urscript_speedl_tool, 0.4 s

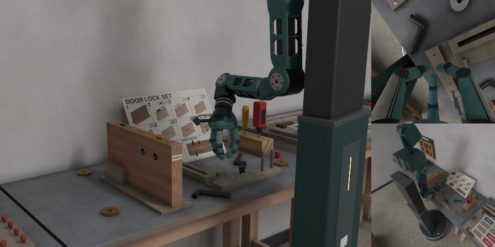R 127 470 1523, 2 100 -8, 32 7 95, 18, tips 0 -17 152, 15 9 152, -15 9 152. Base. Camera 592, 0 23 97, 100 0 0

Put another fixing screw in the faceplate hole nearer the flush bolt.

speedl(in_tool([-0.046, 0.076, 0.088, -0.12, 0.13, 0.10]), a=5)
rq_move(224)
set_thumb([0.000, 0.000, 0.000])
set_index([0.000, 0.000, 0.000])
set_middle([0.000, 0.000, 0.000])
set_base([0.000, 0.000, 0.000])
